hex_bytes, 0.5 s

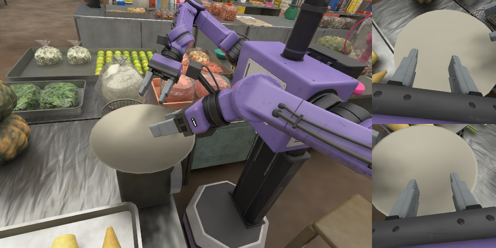R -68 308 513, -33 59 -73, -94 -14 31, 54. L -19 288 355, -74 60 30, 46 14 88, 53. Camera 1392, 7 62 78, 99 -11 0

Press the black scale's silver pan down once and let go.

526848460A3688D71701353D7904425778A193C004
